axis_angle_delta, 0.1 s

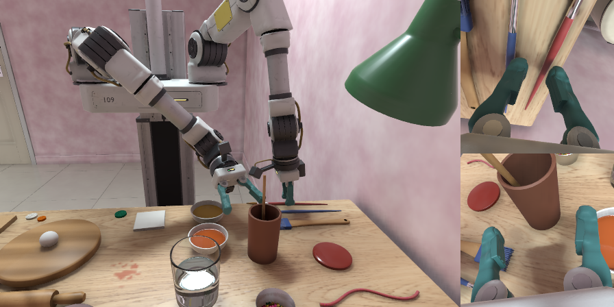R 466 250 84, 82 37 -44, 42 -91 1, 72. L 359 384 32, 1 15 -99, -100 4 0, 20. Camera 956 170 380, -93 9 -35, 9 100 1

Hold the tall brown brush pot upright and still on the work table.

right position: 1.3 0.6 -0.5
left position: -0.5 -1.4 0.8; rotation: 0.58 0.56 -0.59 0.9
